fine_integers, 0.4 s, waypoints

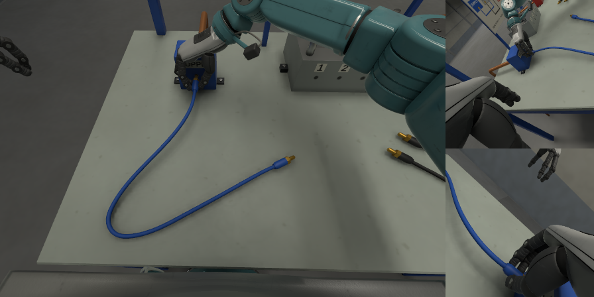R 574 78 55, -3 12 -99, -1 99 12, 12, tips 15 33 124, 24 60 125, 6 60 124. L 450 420 165, 0 0 -100, -65 76 0, 96, tips 15 12 123, 21 -104 125, 4 -107 125. Base. Head 1 59. Camera 167 2 420, 52 1 -86, 2 -100 0
57389,7845,5526,181,-31065,-1895,1160,1537,3338,12394,2409,6000,12547,650,5994,12436,44996,42046,16513,-10795,29479,9,9600,1525,1228,12296,2132,-10367,12493,386,-10679,12472,0,0,0,200,10297

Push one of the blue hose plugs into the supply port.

58095,7884,5524,170,-31080,-1885,0,1708,5033,11791,2192,5189,12230,626,5277,12111,44994,42015,16542,-10820,29549,184,9600,1517,1197,12310,2142,-10551,12425,385,-10659,12474,-21,7,0,187,10292
